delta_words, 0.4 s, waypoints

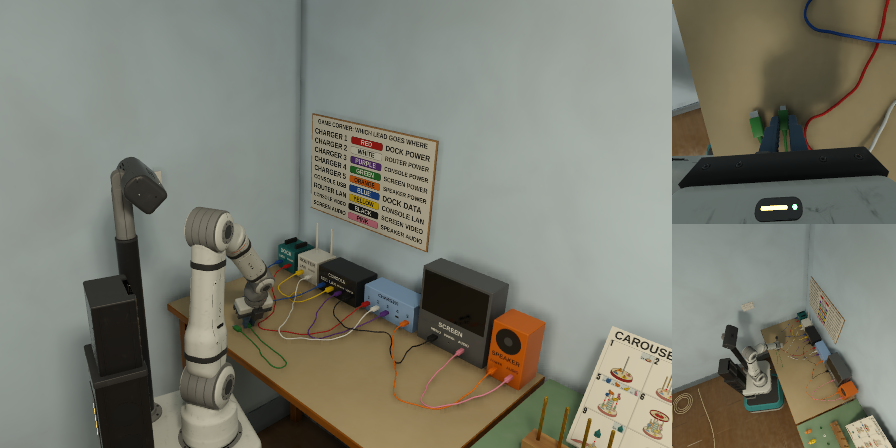R -249 955 1587, -23 90 37, 85 0 52, 13. Base. Camera 970, 1 36 93, 100 -3 0

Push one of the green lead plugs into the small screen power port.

R right 56 up 116 near 12 cw 13 close 6 B500500500
